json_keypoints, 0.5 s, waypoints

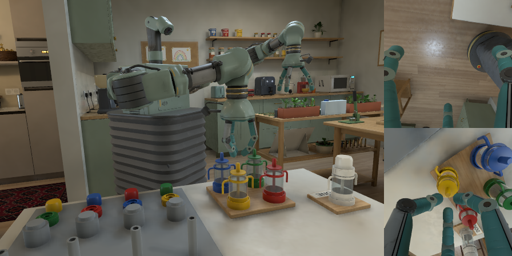R 534 -209 181, 0 1 -100, 15 99 0, 20, tips 0 -18 147, 16 9 146, -15 9 147. L 526 335 338, 0 0 -100, 0 -100 0, 142, tips 0 82 147, 71 -41 147, -71 -41 147. Base. Camera 863 -843 373, -60 78 -17, 80 60 -4
{"right": {"points": [534.8, -209.7, 301.0, 531.4, -228.8, 180.9, 537.5, -189.4, 181.1], "thumb": [0.0, -18.0, 146.5], "index": [15.9, 9.2, 146.3], "middle": [-15.1, 8.8, 146.5]}, "left": {"points": [526.3, 334.8, 457.6, 526.1, 254.1, 337.4, 526.0, 416.2, 337.8], "thumb": [0.0, 82.0, 146.6], "index": [71.1, -41.0, 146.5], "middle": [-71.1, -41.0, 146.5]}, "base": [0.0, 0.0, 0.000]}

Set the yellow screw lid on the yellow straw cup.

{"right": {"points": [534.5, -204.0, 302.1, 531.4, -223.9, 182.1, 537.5, -184.3, 182.1], "thumb": [0.0, -18.1, 146.5], "index": [15.9, 9.3, 146.2], "middle": [-14.9, 8.7, 146.5]}, "left": {"points": [526.2, 340.9, 455.8, 526.1, 259.7, 335.8, 526.1, 421.8, 335.7]}, "base": [5.5, 100.8, -0.091]}
